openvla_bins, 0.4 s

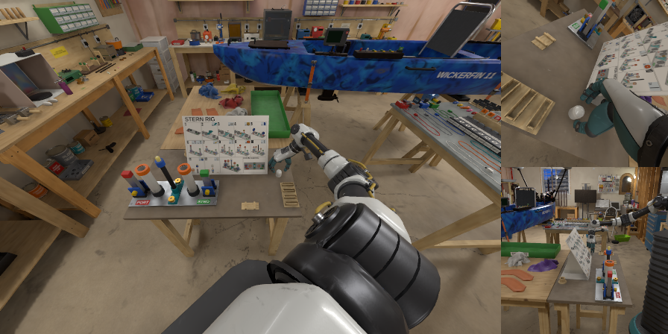R 149 13 862, 0 69 73, -100 1 -1, 46, tips 15 16 124, 24 77 125, 6 77 125, -10 41 66, -21 39 60. Base. Head -41 47. Camera 1546, 0 -68 -73

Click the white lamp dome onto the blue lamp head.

128 139 140 129 128 128 122 128 128 128 128 128 128 128 128 128 128 128 128 128 128 128 128 128 128 128 128
